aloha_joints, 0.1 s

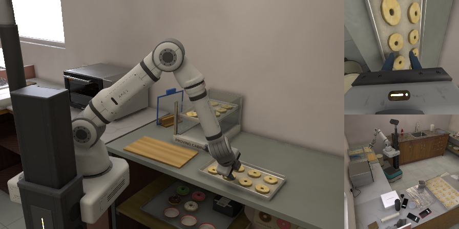R joints 75 42 115 92 34 -51, 325 -505 51, 63 -20 -75, 71 -24 66, 42. Torso joints 509. Base. Camera -822 -640 719, 88 32 -35, 34 -94 2
[1.306, 0.727, 2.000, 1.605, 0.587, -0.892, 0.38, 0.509, 0.000, 0.000, 0.000]

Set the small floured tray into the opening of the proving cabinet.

[1.343, 0.766, 2.009, 1.716, 0.664, -1.031, 0.38, 0.509, 0.000, 0.000, 0.000]
